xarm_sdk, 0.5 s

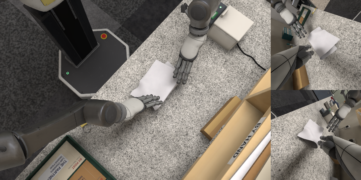R 558 -168 99, 33 -19 -92, 11 98 -16, 39, tips 30 104 101, 29 152 108, 5 166 110, -19 156 105. L 581 166 113, 37 28 -89, -9 96 26, 39, tips 30 -105 101, 29 -155 105, 4 -166 110, -19 -156 105. Camera 623 -233 953, -15 17 -97, 75 66 -1
right.set_servo_cartesian([558.1, -168.5, 98.6, -170.4, 20.5, 176.8])
right.set_gripper_position(316)
right.move_thumb(30.4, 104.5, 101.3)
right.move_index(28.9, 152.4, 108.0)
right.move_middle(4.7, 165.9, 109.7)
right.move_ring(-19.4, 156.3, 105.3)
left.set_servo_cartesian([580.6, 166.4, 113.2, 163.5, 22.5, 179.2])
left.set_gripper_position(323)
left.move_thumb(30.5, -104.8, 100.9)
left.move_index(29.1, -155.1, 104.6)
left.move_middle(4.5, -165.9, 110.1)
left.move_ring(-18.9, -156.4, 105.4)

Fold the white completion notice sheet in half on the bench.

right.set_servo_cartesian([581.4, -167.0, 49.6, -169.8, 19.9, 177.2])
right.set_gripper_position(313)
right.move_thumb(30.4, 104.6, 101.2)
right.move_index(29.3, 155.5, 104.0)
right.move_middle(4.5, 165.1, 110.3)
left.set_servo_cartesian([589.3, 162.5, 112.5, 161.9, 23.1, 176.3])
left.set_gripper_position(325)
left.move_thumb(30.0, -104.1, 100.6)
left.move_index(29.3, -155.1, 104.8)
left.move_middle(4.4, -165.9, 110.2)
left.move_ring(-18.8, -156.3, 105.4)
